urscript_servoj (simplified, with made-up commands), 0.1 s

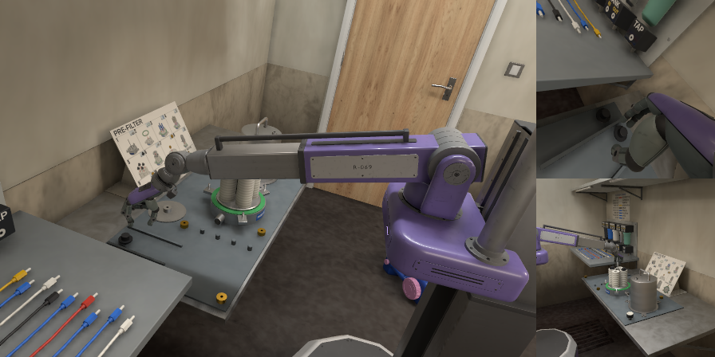R joints 0 75 233 19 -42 -31, 829 50 821, -1 1 -100, 93 36 -1, 39, tips 15 21 122, 23 75 123, 6 75 123, -8 31 78, -18 33 70. Torso joints 706. Base. Camera 341 907 1555, 12 -86 -49, -97 -22 14
servoj([-0.0044, 1.3035, 0.233, 0.3271, -0.7334, -0.5461])
rq_move(148)
set_thumb([0.015, 0.021, 0.122])
set_index([0.023, 0.075, 0.123])
set_middle([0.006, 0.075, 0.123])
set_ring([-0.008, 0.031, 0.078])
set_little([-0.018, 0.033, 0.070])
set_torso([0.706])
set_base([0.000, 0.000, 0.0000])

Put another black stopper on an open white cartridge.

servoj([-0.0888, 1.2745, 0.270, 0.0981, -0.6420, -0.1713])
set_index([0.023, 0.074, 0.123])
set_middle([0.006, 0.074, 0.123])
set_little([-0.018, 0.032, 0.071])
